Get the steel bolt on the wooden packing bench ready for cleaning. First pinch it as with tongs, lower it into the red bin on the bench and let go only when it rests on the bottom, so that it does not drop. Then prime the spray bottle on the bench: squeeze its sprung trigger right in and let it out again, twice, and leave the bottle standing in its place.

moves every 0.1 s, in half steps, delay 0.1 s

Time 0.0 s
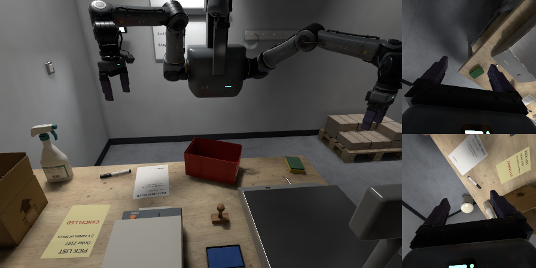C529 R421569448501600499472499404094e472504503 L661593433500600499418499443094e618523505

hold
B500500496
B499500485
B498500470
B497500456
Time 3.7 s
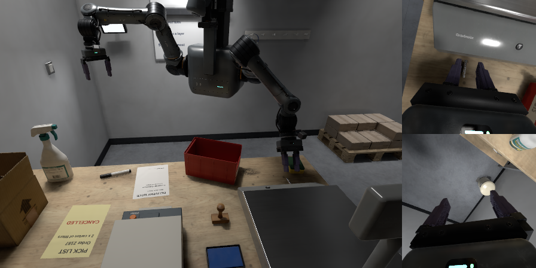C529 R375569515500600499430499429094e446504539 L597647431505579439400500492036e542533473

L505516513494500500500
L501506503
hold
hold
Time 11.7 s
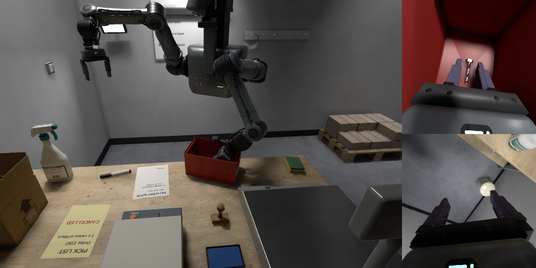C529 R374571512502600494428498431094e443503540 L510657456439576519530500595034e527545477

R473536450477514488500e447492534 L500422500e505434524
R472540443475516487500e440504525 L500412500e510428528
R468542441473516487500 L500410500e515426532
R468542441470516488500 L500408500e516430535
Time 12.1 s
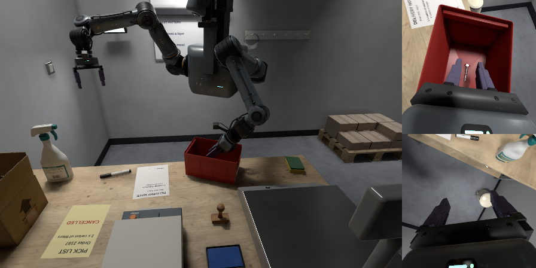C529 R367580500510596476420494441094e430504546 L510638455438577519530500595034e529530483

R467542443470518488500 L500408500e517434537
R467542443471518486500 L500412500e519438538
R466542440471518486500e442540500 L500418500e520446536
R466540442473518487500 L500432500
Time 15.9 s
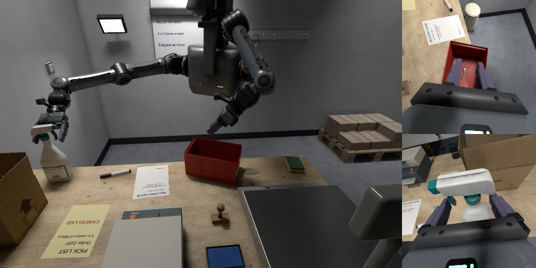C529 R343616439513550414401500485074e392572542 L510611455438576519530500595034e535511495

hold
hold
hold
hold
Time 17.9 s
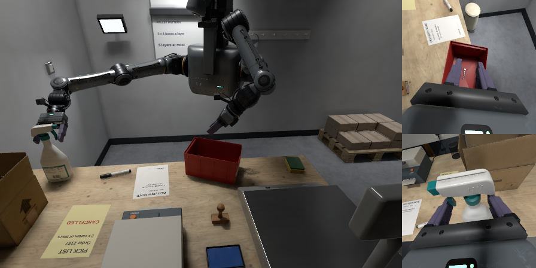C529 R343616439513550414401500485081e391573542 L510611455438576519530500595034e535511495

hold
hold
hold
hold
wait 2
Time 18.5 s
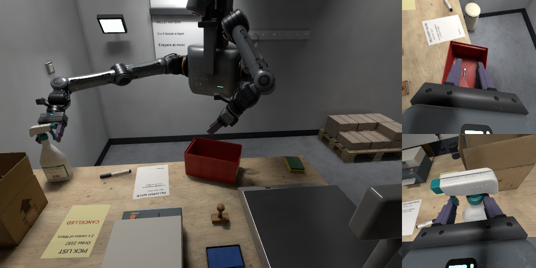C529 R342616439513550414401500485054e391573542 L510611455438576519530500595034e535511495

hold
hold
hold
R502500501500500500540
R500500500500500500540
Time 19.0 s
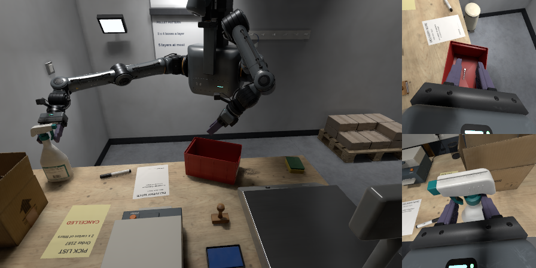C529 R343616439513550414401500485052e392572542 L510611456438576519530500595034e535511495

R500500500501500498540
R500500500501500498540
R500500500500500500540
hold
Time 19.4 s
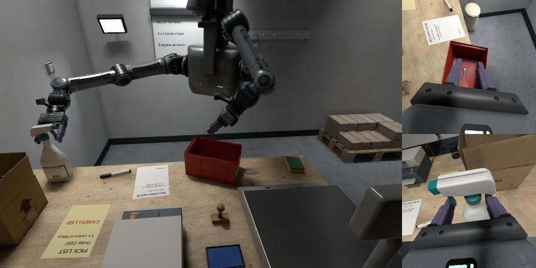C529 R343616439513550414401500485078e391573543 L510611456438576519530500595034e535511495

hold
hold
hold
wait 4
R503498514e516456476
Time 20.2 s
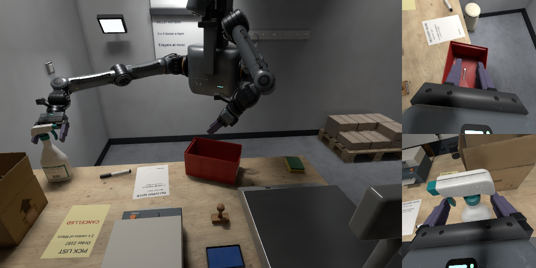C529 R342616439513550414401500485094e391573543 L510611455438576519530500595034e535511495

R500492532e528428464 Le500500500
R495478548e525428471
R493472558500500500500e521438485 L498498499500500500500
R493474569 L499504502
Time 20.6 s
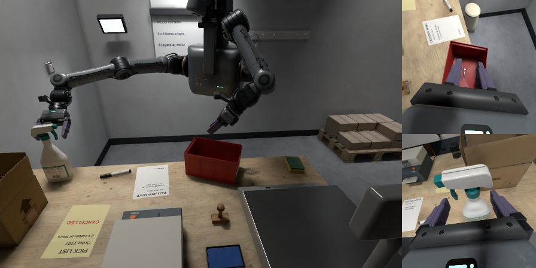C529 R342612447513550414401500485094e397558536 L510611455438576519530500595034e535511495

R492468577
R491464574
R491464568e495456522
R493472553e490460528
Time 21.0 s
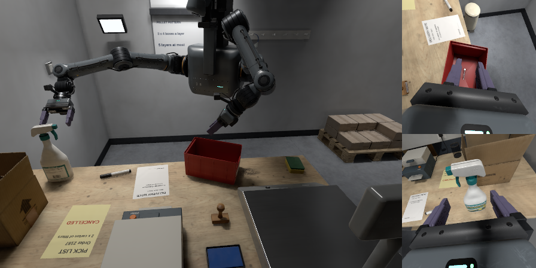C529 R340606461513550414401500485094e398550537 L510611456439576520530500595034e535511495

R495482537e489472526
R499492519e494486515
R500498506
hold
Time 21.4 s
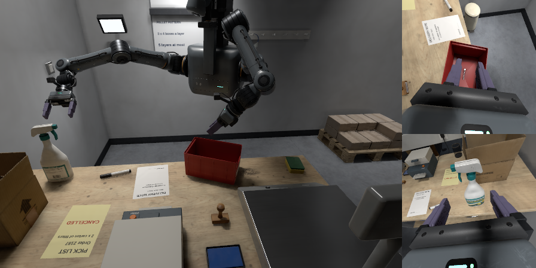C529 R339601470513550414401500485094e396543542 L510611456439576520530500595034e535511495

hold
hold
hold
hold
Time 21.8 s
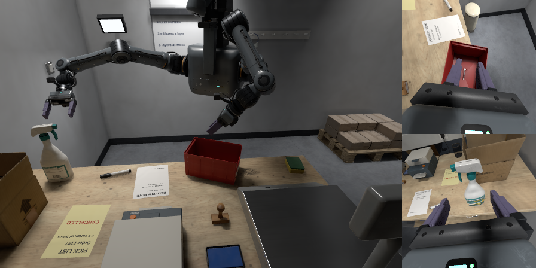C529 R339602470513550414401500485094e396544542 L510611456439576520530500595034e535511495

hold
hold
hold
hold
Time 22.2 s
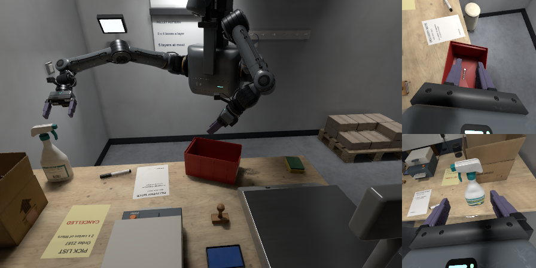C529 R339602470513550414401500485094e396544542 L510611456439576520530500595034e535511495

done
